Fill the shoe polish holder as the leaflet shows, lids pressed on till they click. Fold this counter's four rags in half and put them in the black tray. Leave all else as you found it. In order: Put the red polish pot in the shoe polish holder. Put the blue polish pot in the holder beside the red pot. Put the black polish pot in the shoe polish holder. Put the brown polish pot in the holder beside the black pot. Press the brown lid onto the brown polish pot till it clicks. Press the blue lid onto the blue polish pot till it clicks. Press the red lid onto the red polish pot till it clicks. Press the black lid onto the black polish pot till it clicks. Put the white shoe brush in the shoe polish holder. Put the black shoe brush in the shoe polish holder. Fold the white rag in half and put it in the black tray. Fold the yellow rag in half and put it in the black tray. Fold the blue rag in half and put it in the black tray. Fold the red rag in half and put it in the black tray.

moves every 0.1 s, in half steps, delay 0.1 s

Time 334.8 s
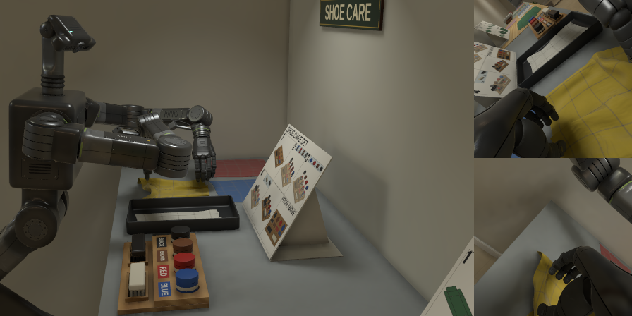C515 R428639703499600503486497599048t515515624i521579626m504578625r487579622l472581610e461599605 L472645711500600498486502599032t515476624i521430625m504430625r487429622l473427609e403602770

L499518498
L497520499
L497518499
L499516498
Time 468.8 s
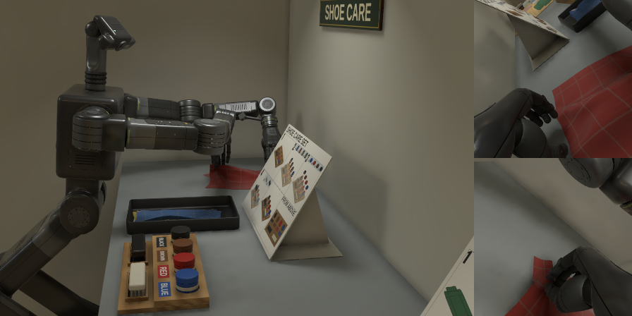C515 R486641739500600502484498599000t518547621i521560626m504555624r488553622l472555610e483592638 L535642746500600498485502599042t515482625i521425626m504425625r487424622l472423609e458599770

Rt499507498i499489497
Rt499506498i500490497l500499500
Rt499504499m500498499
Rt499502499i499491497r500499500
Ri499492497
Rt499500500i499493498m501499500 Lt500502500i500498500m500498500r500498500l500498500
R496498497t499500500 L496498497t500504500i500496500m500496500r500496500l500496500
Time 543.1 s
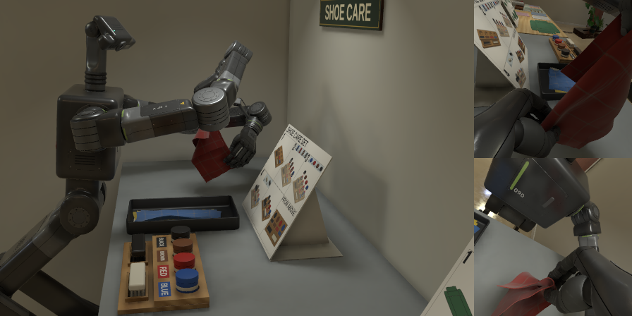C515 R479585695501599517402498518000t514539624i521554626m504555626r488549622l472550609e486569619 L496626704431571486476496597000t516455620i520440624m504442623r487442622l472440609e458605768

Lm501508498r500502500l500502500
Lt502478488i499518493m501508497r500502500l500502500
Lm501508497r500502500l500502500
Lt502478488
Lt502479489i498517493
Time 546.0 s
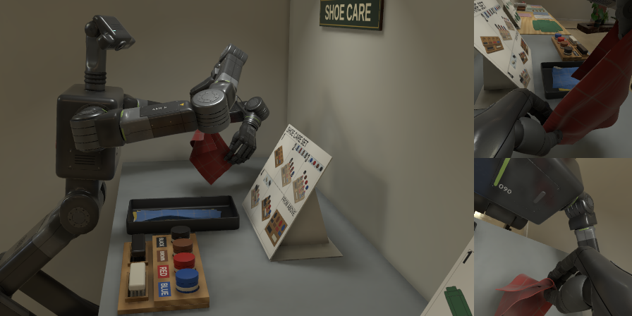C515 R476587695501599515406496533000t514539624i521554626m504555626r488549622l472550609e486569614 L497625706439578487475497597001t515461624i521445625m504445625r487450622l473448610e456603771

R481508498499520503500e501504479 L503488505503498487500
R481508498499520503500 L503486505503498487500
R481506498496520502500 L503486505503500487500
R480508497496520502500 L502484504504500487500
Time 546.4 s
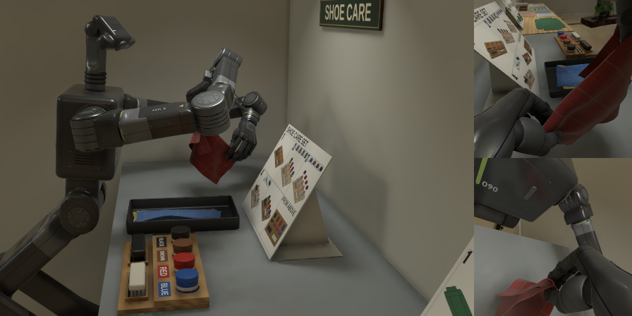C515 R473589695502599513411495545000t514539624i521554626m504555626r488549622l472550609e486570610 L498623707446583488474497596001t515461624i521445626m504445625r487450622l473448610e455602773

R480508497498520501500 L502484504504500487500
R480510497499520503500 L501484502503498487500
R480510497499520503500 L499484503502498486500
R480510497497522504500 L498484501502498486500
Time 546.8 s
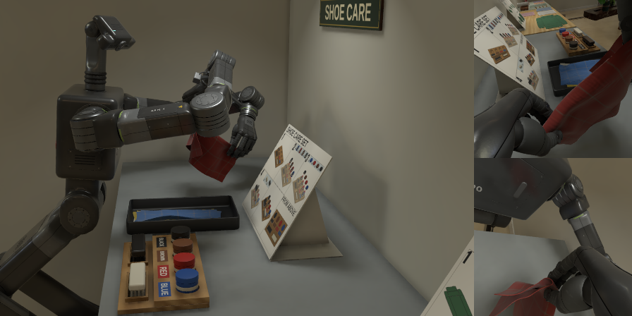C515 R469591695502599511418495557000t514539624i521554626m504555626r488549622l472550609e486570606 L499621708453588490473497596001t515461624i521445626m504445625r487450622l473448610e454600775

R481510498496522502500 L498484501503500485500
R480512497496520502500 L497486499504500487500
R482514496498520501500 L497486499503498485500
R482514496499520503500e495490478 L496486497503498485500
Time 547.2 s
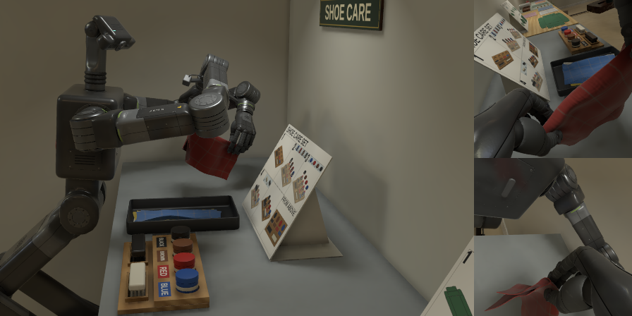C515 R466594695502600509427495568000t514539624i521554626m504555626r488549622l472550609e485570603 L500618709462592491473498596001t515461624i521445626m504445625r487450622l473448610e453598777

R481514498499520503500e495490482 L495486498503498485500
R481516498497520504500 L493486499503500485500
R480518497496520502500 L492486497502500483500
R480520497496520502500 L492486497502498483500
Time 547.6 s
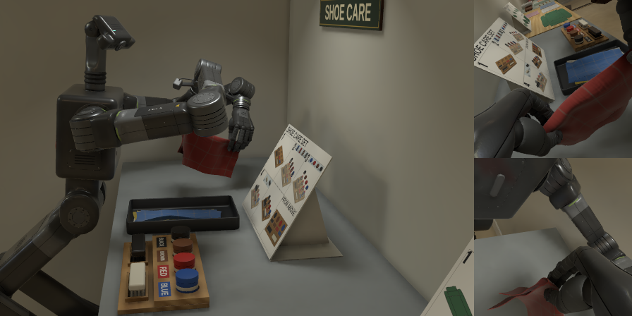C515 R463597694501600507437495578000t514539624i521554626m504555626r488549622l472550609e485568599 L499616709472596493471499596001t515461624i521445626m504445625r487450622l473448610e451597779

R480518497498520501500 L491488496502498483500
R480520497499520503500 L489488497505498484500
R480520497499520503500 L488490495505500484500
R482522496496520502500 L488488495503498485500
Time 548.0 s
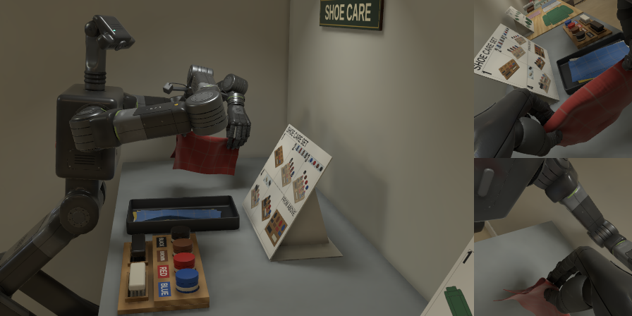C515 R459601694501600505449496586000t514539624i521554626m504555626r488549622l472550609e484567597 L498614709483598494470500595001t515461624i521445626m504445625r487450622l473448610e448596782

R482522496496520502500 L487490493503498485500
R481524498498520501500 L485490492503498485500e487490514
R481524498498520501500 L485492492503500485500
R485518497498516501500 L486494494503500487500
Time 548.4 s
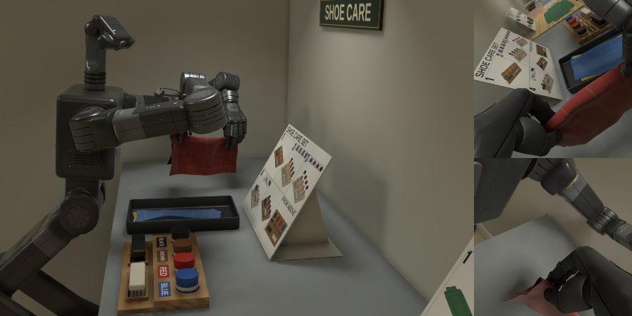C515 R456606694500600503461497592000t514539624i521554626m504555626r488549622l472550609e483566595 L497613708494600497469501595001t515461624i521445626m504445625r487450622l473448610e446595784

R489512497499512503500 L490496494503500492500
R494506497 L494496497
R496502497500502500500
hold
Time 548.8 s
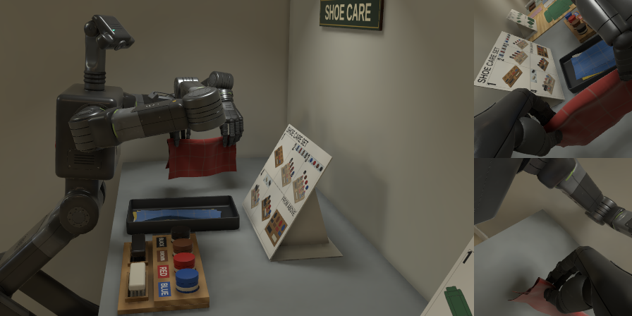C515 R454609694499600503469497595000t514539624i521554626m504555626r488549622l472550609e483565595 L495612707500600498469501595001t515461624i521445626m504445625r487450622l473448610e445594786

hold
hold
hold
hold
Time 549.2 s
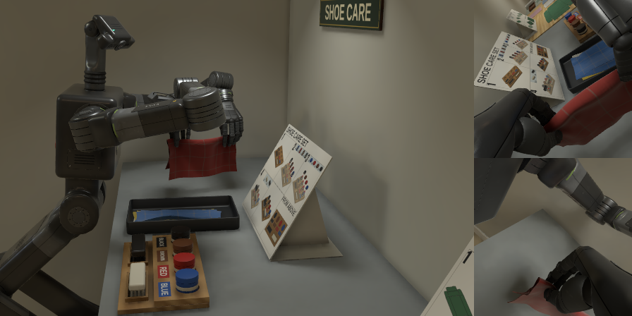C515 R454609694499600502469497595000t514539624i521554626m504555626r488549622l472550609e483565595 L495612707500600498469501595001t515461624i521445626m504445625r487450622l473448610e445594786

L499498498499500498500
hold
hold
hold
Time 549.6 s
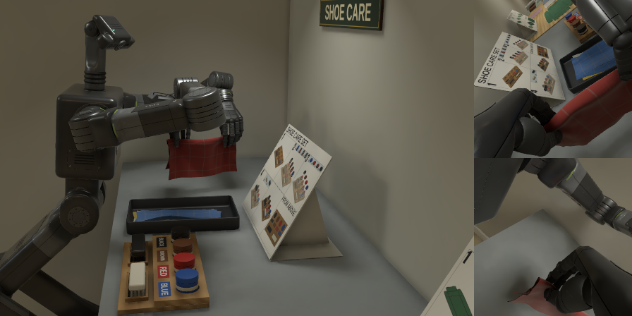C515 R454609694499600502469497595000t514539624i521554626m504555626r488549622l472550609e483565595 L495612707501600498469502595001t515461624i521445626m504445625r487450622l473448610e444594786

hold
hold
hold
hold
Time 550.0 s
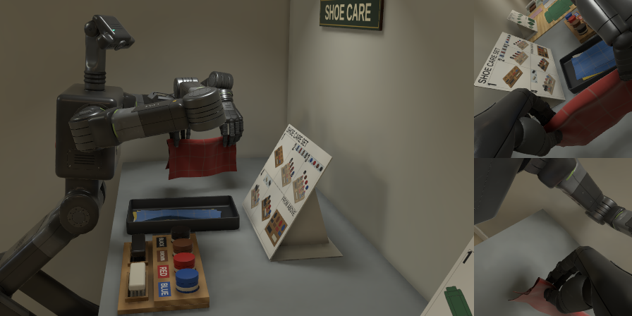C515 R454609694499600502469497595000t514539624i521554626m504555626r488549622l472550609e483565595 L495612707501600498469502595001t515461624i521445626m504445625r487450622l473448610e444595786

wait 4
B498499496
B492496483
B484492464
B478488449
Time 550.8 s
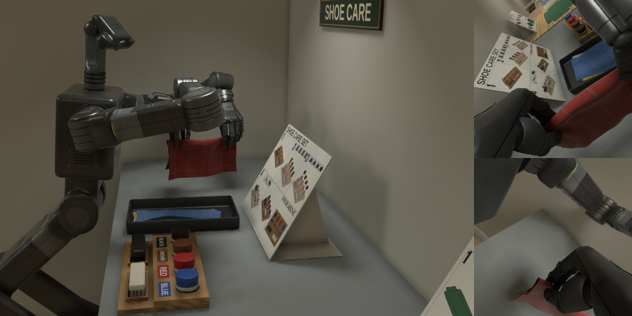C515 R454610692499600502471498596000t514539624i521554626m504555626r488549622l472550609e481565593 L495612705500600498471502596001t515461624i521445626m504445625r487450622l473448610e445595784

L492494493502500499500 B475487444
B477488449
B483491461
B492496481
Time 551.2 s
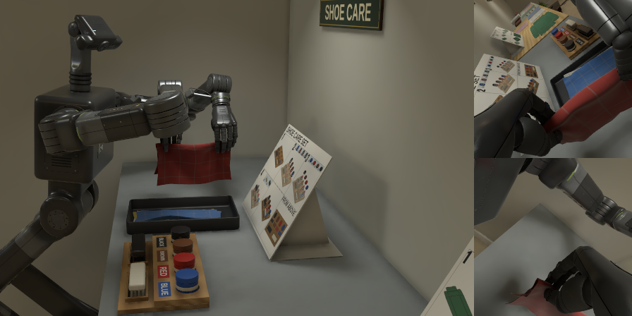C515 R446609675500600503485497599000t514539624i521554626m504555626r488549622l472550609e459564574 L489612682501600498486502599001t515461624i521445626m504445625r487450622l473448610e453594769

hold
hold
hold
hold
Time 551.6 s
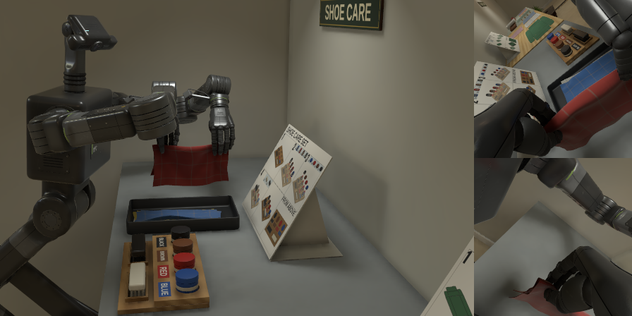C515 R445609673500600503489497599000t514539624i521554626m504555626r488549622l472550609e454565570 L489612678500600498489502599001t515461624i521445626m504445625r487450622l473448610e455594765

hold
hold
hold
L499498498
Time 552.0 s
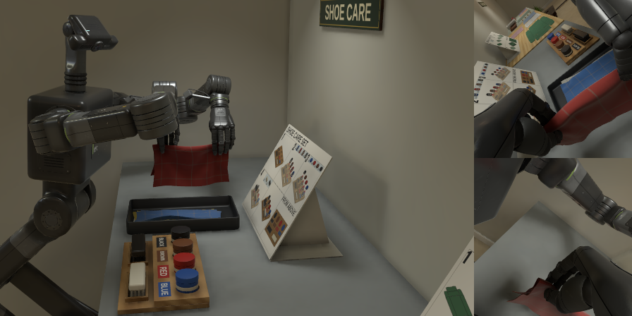C515 R445609673500600503489497599000t514539624i521554626m504555626r488549622l472550609e454565570 L488612678500600498489502599001t515461624i521445626m504445625r487450622l473448610e455594765

hold
hold
hold
hold
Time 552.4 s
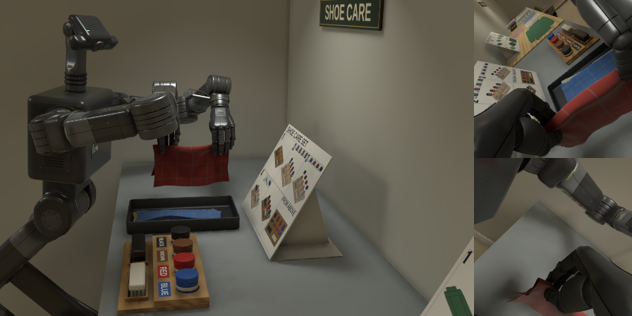C515 R445609673500600503489497599000t514539624i521554626m504555626r488549622l472550609e454565570 L488612678500600498489502599001t515461624i521445626m504445625r487450622l473448610e455594765

hold
hold
hold
hold
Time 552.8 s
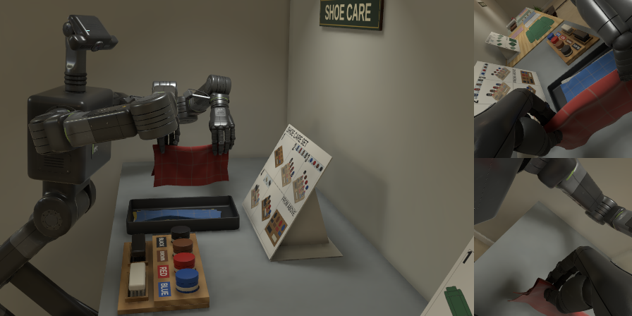C515 R445609673500600503489497599000t514539624i521554626m504555626r488549622l472550609e454565570 L488612678500600498489502599001t515461624i521445626m504445625r487450622l473448610e455594765

hold
R495500494 L494500497
R490502489 L489502492
R482508482500498500500 L483506484500498500500
